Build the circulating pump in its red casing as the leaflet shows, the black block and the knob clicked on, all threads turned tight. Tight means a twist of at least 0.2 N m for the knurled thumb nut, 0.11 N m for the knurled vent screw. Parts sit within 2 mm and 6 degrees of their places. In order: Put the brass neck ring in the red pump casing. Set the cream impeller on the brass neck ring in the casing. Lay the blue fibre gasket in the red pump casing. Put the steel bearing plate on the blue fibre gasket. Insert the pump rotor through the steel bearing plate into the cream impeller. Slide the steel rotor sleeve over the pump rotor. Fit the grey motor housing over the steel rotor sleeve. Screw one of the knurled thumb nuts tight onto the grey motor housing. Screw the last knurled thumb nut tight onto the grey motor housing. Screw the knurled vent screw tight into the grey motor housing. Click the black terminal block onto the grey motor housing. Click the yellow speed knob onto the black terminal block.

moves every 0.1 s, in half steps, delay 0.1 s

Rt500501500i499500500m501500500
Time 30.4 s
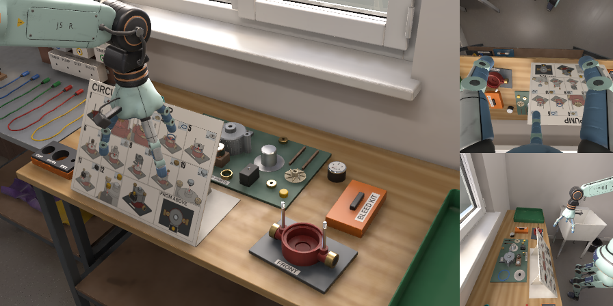C536 R452659465500600500454500589142t500418647i571541647m429541647e395570404

R507498494500506500500t500512500i490494500m510494500
R514494486500514500500
R524490477500524500500t500510499i491495499m509495499
R533486470500532500500t500507499i491495499m509495499
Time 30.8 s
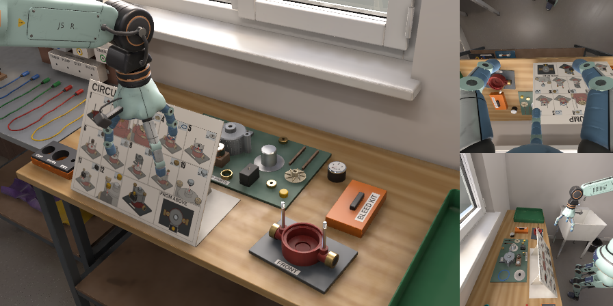C536 R454658463500600500461500592126t500429647i561535647m439535647e395570403

R536486467500536500500t500506500i490495500m510495500
R536486467500536500500t500505500i490494500m510494500
R537486465500538500500t500506500i489494500m511494500
R537484465500538500500t500507500i490494500m510494500
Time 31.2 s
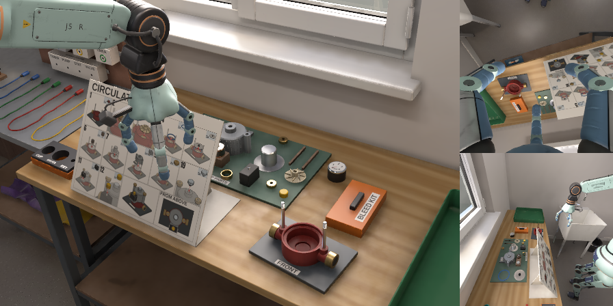C536 R462655456500600500487500599104t500436647i550529647m450529647e396570402

R537486465500536500500t500508500i490494500m510494500
R539486466498536499500t500508500i490494500m510494500
R534486468498534499500t500509500i490494500m510494500
R526488476500528500500t500509500i490494500m510494500
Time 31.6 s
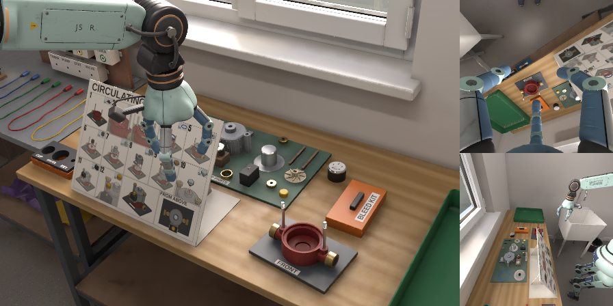C536 R471652448500600500515500599079t500446646i538522647m462522647e399571401

R519494484500518500500t500510500i490494500m510494500
R511498489500510500500t500512500i490494500m510494500
R504498495t500512500i489494500m511494500
R501498498500502500500t500512500i489494500m511494500
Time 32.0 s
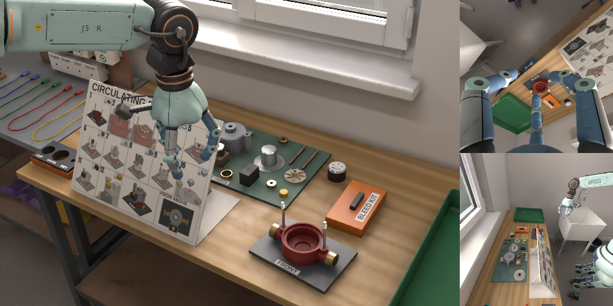C536 R474650445500600500527500596053t500459647i527516647m473516647e400571400

Rt500512500i489494500m511494500
Rt500512500i493496500m507496500
Rt500512500i495497500m505497500
Rt500512500i497498500m503498500
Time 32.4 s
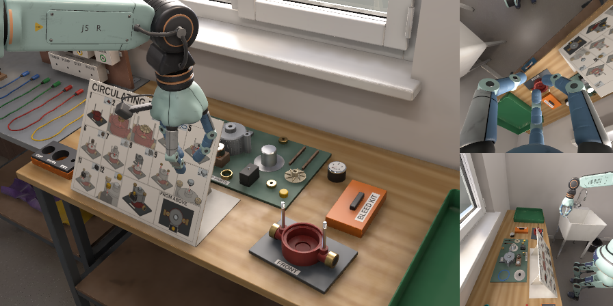C536 R474650445500600500528500596028t500472647i516510647m484510647e400571400

Rt500506498i490494496m510494496 B504501503
Rt500500499i498499500m502499500 B513502512
R503502503t500507498i492495496m508495496 B525503522
Rt500519491i481489486m519489486 B536505532
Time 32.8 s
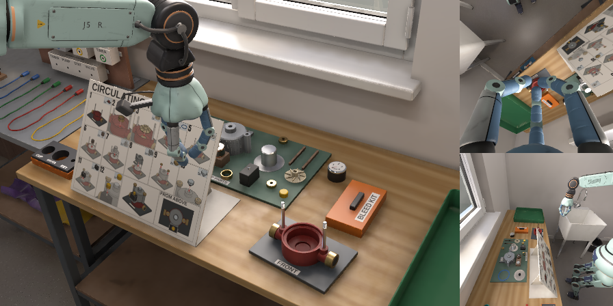C536 R475650449500600500525500597012t500481645i510506646m490506646e402571402

Rt500499501i503502501m497502501 B546508541
Rt500495503 B553509548
Rt500495504 B559510554
B562511557
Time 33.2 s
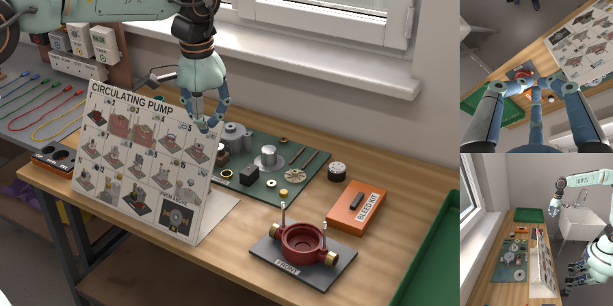C536 R482650471500600500515500599007t500486645i509505645m491505645e415571417

B563512558
B563512557
B560511554
B554510549
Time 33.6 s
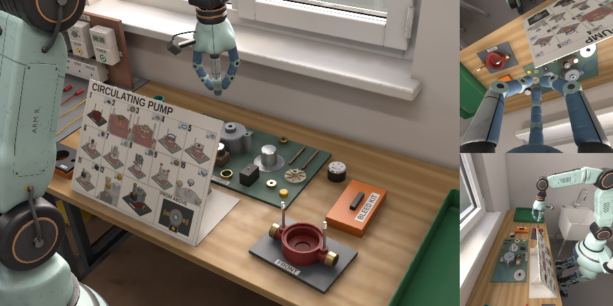C536 R487650512500600500495500600013t500485647i512507646m487507646e430571442

B547508543
R495496496501500498500 B538506536
R497498497 B529505527
B517503516
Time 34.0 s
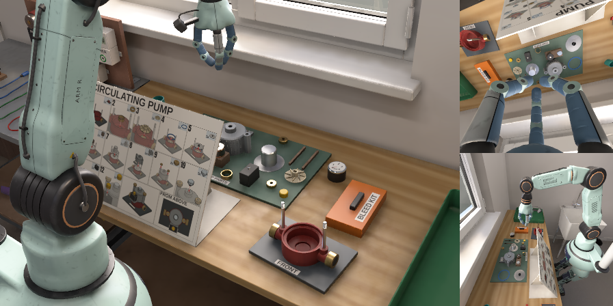C536 R486650537500600500483500598013t500485647i513508646m487508646e438571463

hold
R498496495
hold
hold
